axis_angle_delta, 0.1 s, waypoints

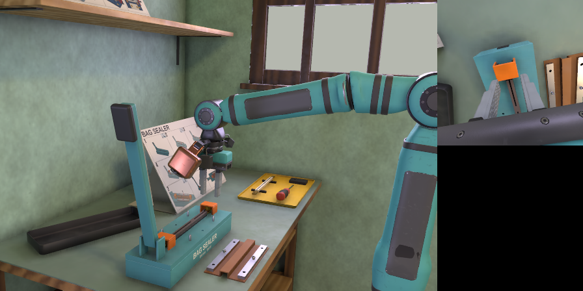R 532 130 929, 0 0 -100, -97 -26 0, 33. Camera -184 1004 1305, 61 -77 -21, -78 -63 3

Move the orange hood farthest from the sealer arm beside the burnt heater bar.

position: 0.7 -0.4 -0.1; rotation: -0.62 -0.79 -0.01 0.6
